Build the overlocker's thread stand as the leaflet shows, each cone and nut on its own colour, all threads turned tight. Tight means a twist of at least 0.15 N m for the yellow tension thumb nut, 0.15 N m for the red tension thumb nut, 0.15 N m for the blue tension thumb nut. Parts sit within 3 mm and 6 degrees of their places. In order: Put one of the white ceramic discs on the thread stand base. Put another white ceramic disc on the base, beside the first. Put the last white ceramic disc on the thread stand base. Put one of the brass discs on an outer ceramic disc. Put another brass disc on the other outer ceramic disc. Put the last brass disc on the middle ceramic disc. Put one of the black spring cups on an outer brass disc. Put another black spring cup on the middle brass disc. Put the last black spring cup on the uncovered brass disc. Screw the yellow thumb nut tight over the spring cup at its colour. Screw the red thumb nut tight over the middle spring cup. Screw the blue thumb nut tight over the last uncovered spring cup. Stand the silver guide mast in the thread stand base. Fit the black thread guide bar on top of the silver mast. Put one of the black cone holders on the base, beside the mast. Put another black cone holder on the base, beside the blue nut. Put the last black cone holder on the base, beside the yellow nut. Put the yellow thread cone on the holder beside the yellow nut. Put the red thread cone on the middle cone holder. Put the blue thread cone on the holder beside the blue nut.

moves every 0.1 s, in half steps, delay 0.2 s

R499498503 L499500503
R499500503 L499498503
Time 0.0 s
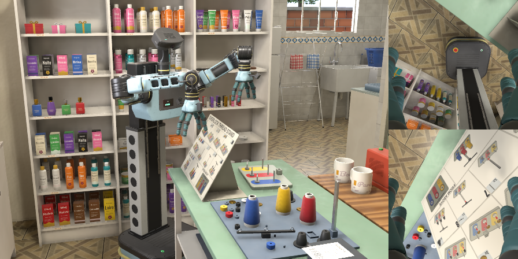C514 R500604684500600500568500574112t519434631i519566631m481566631r481434631e425560696 L564582765500600500432500426112t519566631i519434631m481434631r481566631e563540841

Re502496499 L499492503e501494497
Re502490499 L498482501e501484497
R498500501e501484497 L497474502e501474497
Re501478497 L498466504e501468497
Re499474498 L499462503e501462497
Re501472497 L499456503e501458497
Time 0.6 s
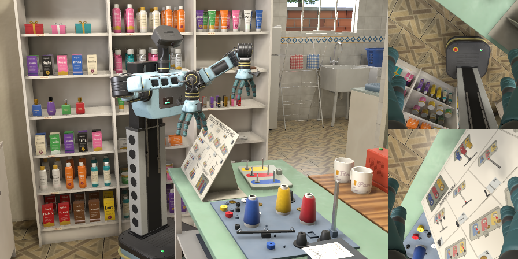C514 R500604684500600500568500573112t519434631i519566631m481566631r481434631e425558696 L564579765500600500432500426112t519566631i519434631m481434631r481566631e563538841

Re501470497 L499454503e501454497
Re501470497 L499452503e501454497
Re501470497 L499454503e501454497
Re501472497 L499456503e501458497
R499498503e502474499 L498462501e501462497
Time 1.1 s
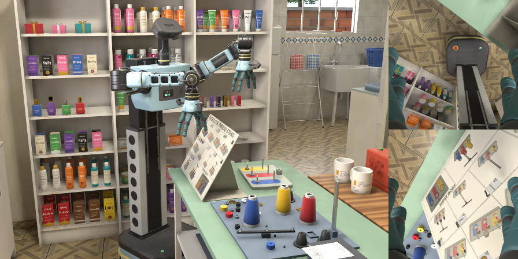C514 R500604684500600500568500574112t519434631i519566631m481566631r481434631e424552695 L564569765500600500432500426112t519566631i519434631m481434631r481566631e563528841

R499496503e502478499 L498468501e500470496
Re502484499 L499476503e498478497
L498484504e499486498
hold
hold
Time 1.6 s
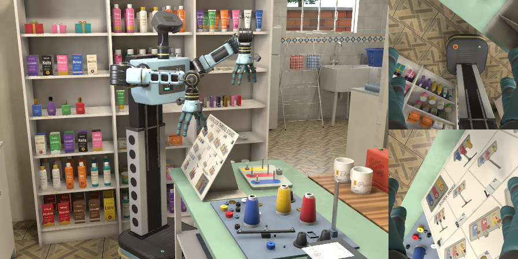C514 R500604684500600500568500574112t519434631i519566631m481566631r481434631e424546695 L564562765500600500432500426112t519566631i519434631m481434631r481566631e563519841

L499498503
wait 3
B498496501
B494488503
B490478506
B485469509
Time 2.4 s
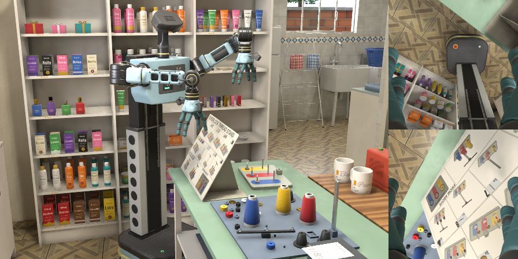C514 R500604684500600500568500574112t519434631i519566631m481566631r481434631e423545694 L564561765499600500432500426112t519566631i519434631m481434631r481566631e562518841

B481460512
B478453513
B475447515
B474443516
B473441517
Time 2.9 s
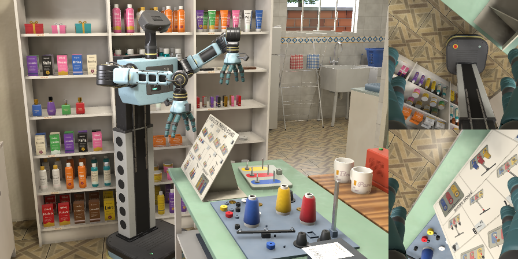C514 R486603678500600500565500576112t519434631i519566631m481566631r481434631e409545686 L546561761500600500435500424112t519566631i519434631m481434631r481566631e542518837

B472441517
B473442516
B475445515
B477450514
B479457513
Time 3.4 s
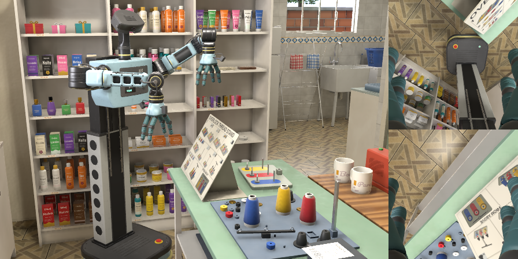C514 R462604666500600500560500580112t519434631i519566631m481566631r481434631e385545669 L517561753500600500440500420112t519566631i519434631m481434631r481566631e508518829

B483464510
B487472508
B491482505
B496492502
hold
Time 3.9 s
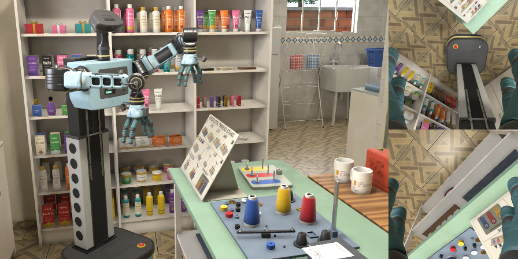C514 R445604657500600500556500583112t519434631i519566631m481566631r481434631e369545657 L497561746500600500444500417112t519566631i519434631m481434631r481566631e485519822

hold
hold
hold
R493498500
hold
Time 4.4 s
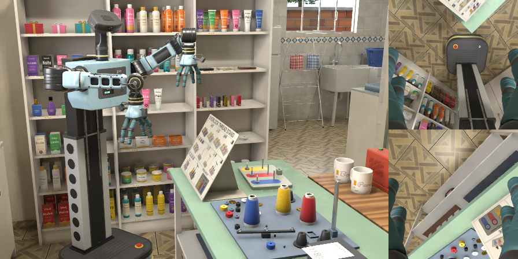C514 R445604657500600500556500583112t519434631i519566631m481566631r481434631e368545656 L496561746499600500444500417112t519566631i519434631m481434631r481566631e483519821

hold
hold
R499484503
R498466501
R497438502
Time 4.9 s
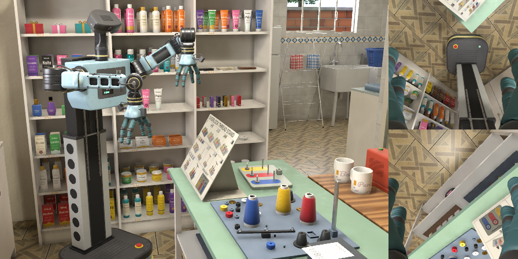C514 R444604656500600500556500583112t519434631i519566631m481566631r481434631e367545656 L495561746500600500444500417112t519566631i519434631m481434631r481566631e483518821

R498422504
R499422503
R499438503
R499462503
hold
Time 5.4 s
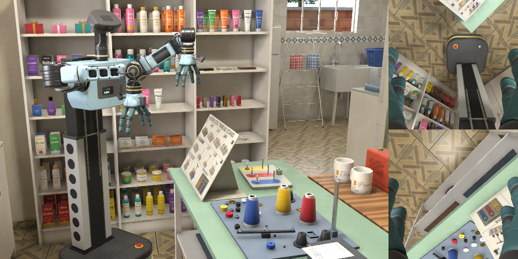C514 R444591656500600500556500583112t519434631i519566631m481566631r481434631e367542656 L495561746500600500444500417112t519566631i519434631m481434631r481566631e483518821

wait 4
R498498504
hold
hold
hold
B500499502
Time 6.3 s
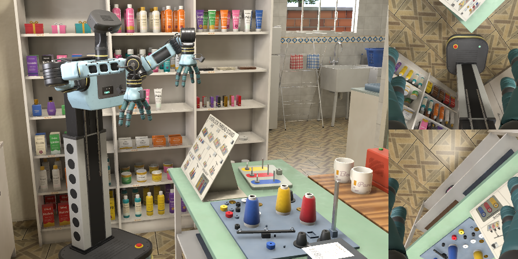C514 R444586657500600500556500583112t519434631i519566631m481566631r481434631e368540656 L495561746500600500444500417112t519566631i519434631m481434631r481566631e483518821

B501496506
B501491513
B502486521
B503481528
B504476534
B505472541
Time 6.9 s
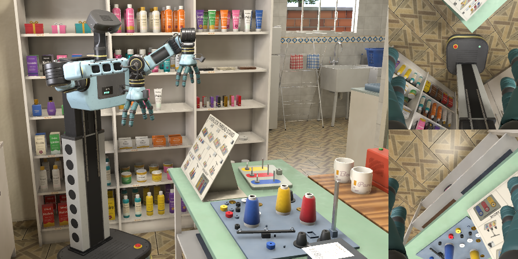C514 R447586656500600500553500585112t519434631i519566631m481566631r481434631e371540653 L495561748500600500447500415112t519566631i519434631m481434631r481566631e480518821

B506469547
R498498501 B507465552
B508461558
B508458563
B509455567
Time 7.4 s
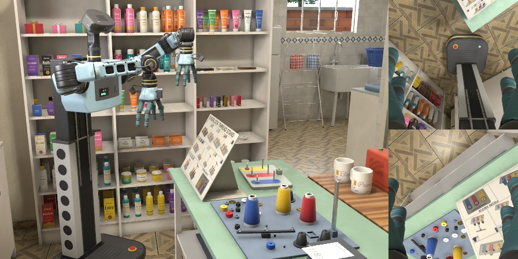C514 R461586654500600500538500592112t519434631i519566631m481566631r481434631e386540639 L493561752500600500462500408112t519566631i519434631m481434631r481566631e466518823

B510452571
B510450575
B511448578
B512446580
B512446581
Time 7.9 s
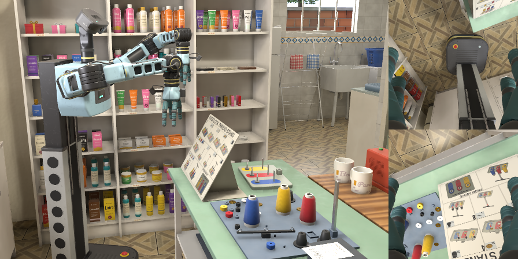C514 R483586656500600500513500599112t519434631i519566631m481566631r481434631e415540622 L488561759500600500488500401112t519566631i519434631m481434631r481566631e444519820

B512445582
B512445583
B512445582
B511446581
B511446580
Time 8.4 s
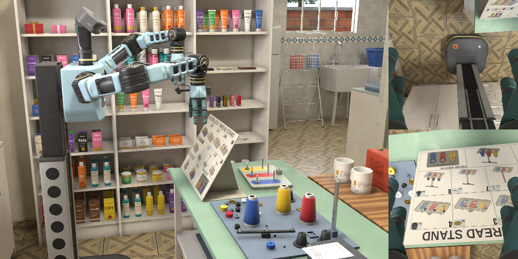C514 R506586664500600500484500599112t519434631i519566631m481566631r481434631e454540612 L482561765500600500516500401112t519566631i519434631m481434631r481566631e420519809

B511448578
B511450575
B510452572
B509454568
B509457564
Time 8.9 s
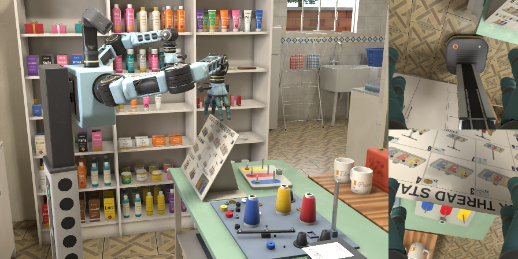C514 R528586682500600500452500588112t519434631i519566631m481566631r481434631e493540615 L472561768500600500548500412112t519566631i519434631m481434631r481566631e400519792

B508461559
B507464553
B506468548
B505472542
B504476535
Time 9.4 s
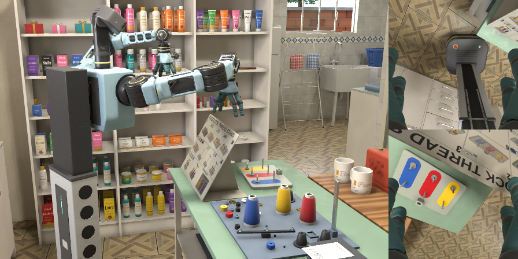C514 R540586698500600500433500574112t519434631i519566631m481566631r481434631e521540625 L465561770500600500567500426112t519566631i519434631m481434631r481566631e389518776

B503480529
B502485522
B502490515
B501495508
hold
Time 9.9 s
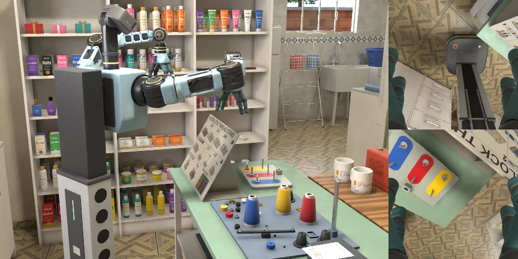C514 R544586708500600500424500565112t519434631i519566631m481566631r481434631e535540633 L461561769500600500576500435112t519566631i519434631m481434631r481566631e385518765

hold
hold
hold
hold
hold
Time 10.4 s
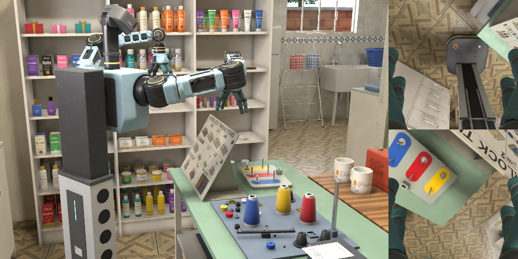C514 R544586710500600500423500564112t519434631i519566631m481566631r481434631e537540634 L460561770500600500577500436112t519566631i519434631m481434631r481566631e385518764

hold
hold
R507498484t500506500i500494500m500494500r500506500
R519498466500502500500t500512500i500488500m500488500r500512500
R540508438500504500500t500511500
R553518416500508500500t500511500i500489500m500489500r500511500
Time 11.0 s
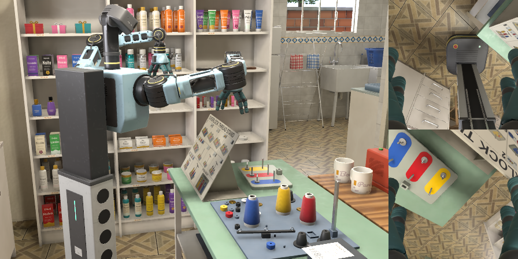C514 R545586709500600500423500564112t519436631i519565631m481565631r481435631e537540633 L460561770500600500577500436112t519566631i519434631m481434631r481566631e385518764

R561528402500508500500t500511500i500489500m500489500r500511500
R565532397500510500500t500511500i500489500m500489500r500511500
R565534397499510498500t500511500i500489500m500489500r500510500
R563534397499512498500t500511500i500490500m500489500r500510500
R556536394497512499500t500511500i500489500m500489500r500511500
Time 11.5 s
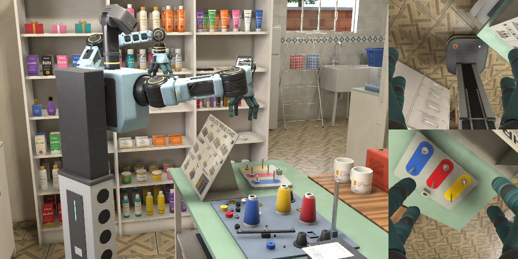C514 R557590691499600501426499568076t519455631i519547632m481547632r481453632e536546617 L460561769500600500577500436112t519566631i519434631m481434631r481566631e385518764

R550536390497512499500t500511500i500489500m500489500r500511500
R539536387499512498500t500505499i500490499m500490499r500511499
R530536384499512498500t500504499i500495499m500495499r500505499
R519536381499512498500t500503499i500496499m500496499r500504499
R509536379498512501500t500511498i500487497m500487497r500513497
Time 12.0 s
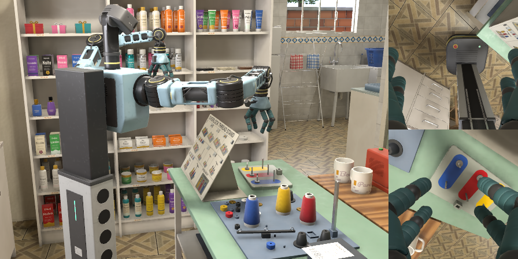C514 R570599666500600500433499574046t519470631i519532631m481532631r481468631e531552600 L461561769500600500577500436112t519566631i519434631m481434631r481566631e385518764

R495536380498512501500t500503500i500493499m500494499r500507499e445528433
R487534381498512501500t500498501i500501501m500501501r500499501e438532432
R478534381499512498500
R471534383499512498500
R470538384498510501500
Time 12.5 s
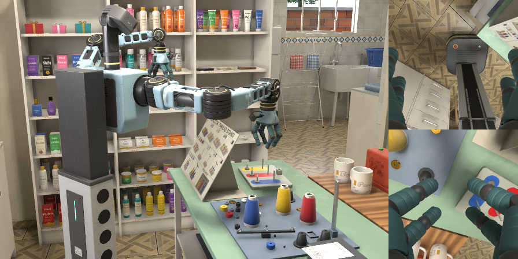C514 R572608639500600500440499580032t519475630i519523630m481523630r481477630e519558583 L461561769500600500577500436112t519566631i519434631m481434631r481566631e385519764

R469544386498510501500t500499500e424520452
R470558397498510501500e429518460
R472576408500508500500e436518470
R479594427498506501500e457512481
R483606447e476510491
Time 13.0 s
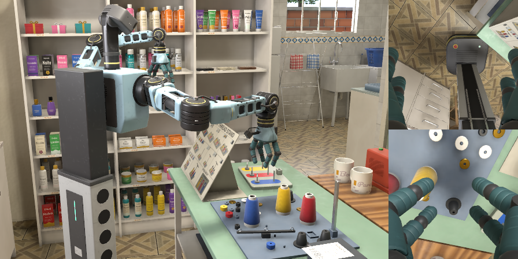C514 R565618612500600501448500585039t519472631i519528631m481527631r481472631e501563570 L460561769500600500577500436112t519566631i519434631m481434631r481566631e385519764

R489612469499502498500e498510501
R494612485e511512507
R497592495e514510508
R497566499499500498500
R497534499
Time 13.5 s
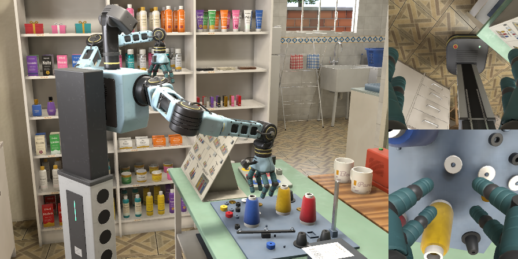C514 R562642601499600500450499587040t519472631i519528631m481527631r481472631e496566568 L461561769500600500577500436112t519566631i519434631m481434631r481566631e385519764

hold
hold
hold
hold
hold
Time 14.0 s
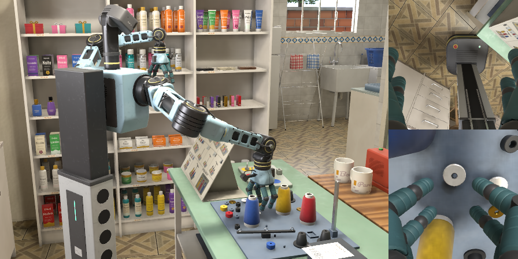C514 R562651601500600500450500587040t519472631i519528631m481527631r481472631e498567570 L460561769500600500577500436112t519566631i519434631m481434631r481566631e385519764

R499498503
hold
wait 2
R497512499
R498524501
R498530501
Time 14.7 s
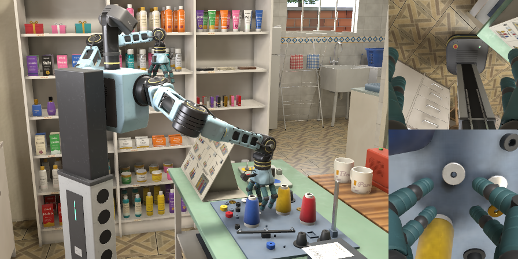C514 R562651601500600500450500587040t519472631i519528631m481527631r481472631e499567570 L460561769500600500577500436112t519566631i519434631m481434631r481566631e385519764

R498528501
R497524499
R497518499
R496510500
hold
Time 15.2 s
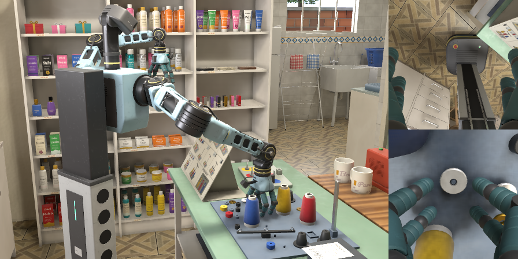C514 R562658601500600500450500587040t519472631i519528631m481527631r481472631e501567571 L461561769500600500577500436112t519566631i519434631m481434631r481566631e385519764

hold
hold
Rt500510500i500495500m500495500r500505500
hold
Rt500505500i500495500m500495500r500505500
Ri500495500m500495500r500505500
